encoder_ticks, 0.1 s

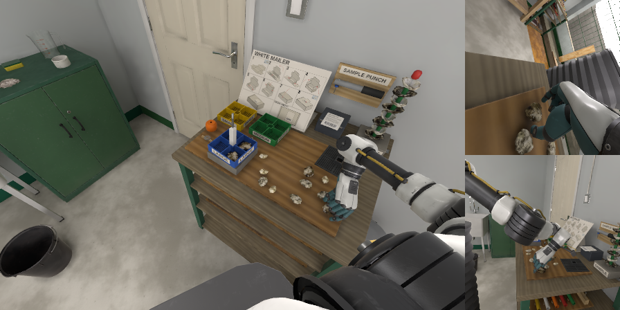R joints -10 62 87 94 -106 -166, 227 -474 34, 17 35 -92, -92 40 -2, 36, tips 15 11 124, 15 82 126, 6 44 74, -10 40 66, -21 39 60. Torso joints 445. Base. Head -24 49. Camera 62 -38 694, 60 -26 -76, -41 -91 0
1931,2755,3036,3117,839,157,36,15,11,124,15,82,126,6,44,74,-10,40,66,-21,39,60,445,0,0,2048,1775,2605

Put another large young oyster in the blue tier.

1930,2757,3037,3118,841,158,32,15,17,124,15,77,126,7,44,74,-10,40,66,-21,39,60,445,0,0,2048,1775,2605
